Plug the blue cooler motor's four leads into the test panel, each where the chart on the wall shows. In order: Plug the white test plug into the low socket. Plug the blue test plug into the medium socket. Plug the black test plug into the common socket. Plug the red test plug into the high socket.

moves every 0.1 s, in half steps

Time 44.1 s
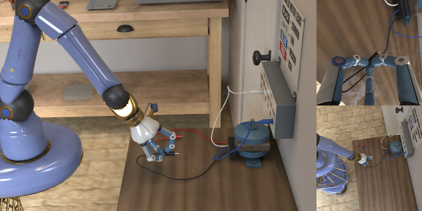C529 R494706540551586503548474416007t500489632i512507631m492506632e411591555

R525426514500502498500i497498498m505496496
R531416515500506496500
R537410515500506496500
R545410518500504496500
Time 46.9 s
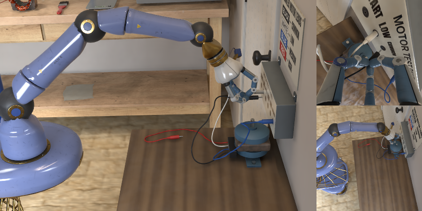C529 R560677564555582489534465412002t500491633i508504629m493507634e444616578

R508500497
R508504495
R510506497
R508504497
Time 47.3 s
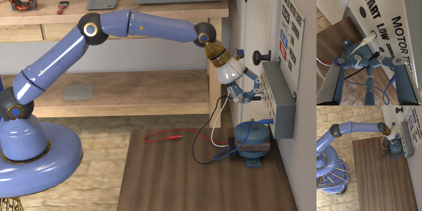C529 R562677564555582488534465413002t500491633i508504629m493507634e446618578

R504502496
R502500498
hold
hold
hold
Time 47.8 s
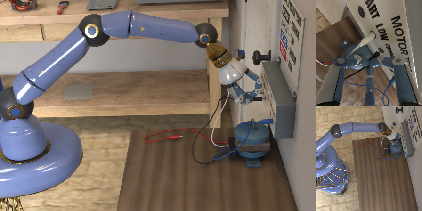C529 R563678563556582488534465413002t500491633i508504629m493507634e447618577

Rt500507495i497498498m509492492
R502500500t500511492i492495494m514489487
R504500500t500514489i488493490m518487482
R506500500t500516488i487493489m520486480
R510500499t500517486i485492487m522484477
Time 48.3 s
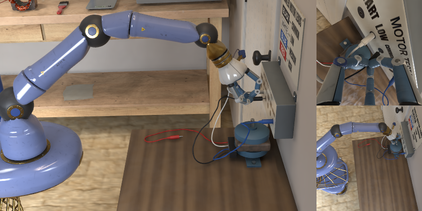C529 R563678564556582488534465413001t500492633i506503628m493507634e447619577

R512500499t500519485i484491485m524483474
R512500499t500519484i483491484m524483473
R512500499
R516502499
